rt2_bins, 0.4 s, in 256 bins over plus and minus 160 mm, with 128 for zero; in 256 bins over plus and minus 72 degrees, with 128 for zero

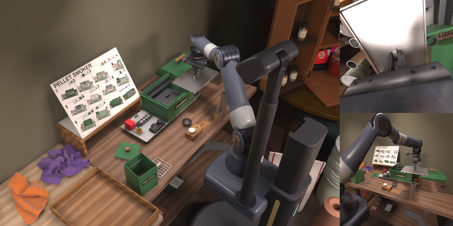R 592 -265 199, 0 0 -100, 99 12 0, 12. Base. Camera -396 919 1278, 53 -52 -66, -71 -71 -1

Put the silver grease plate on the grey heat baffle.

0 158 200 128 128 128 128 255 128 128 128
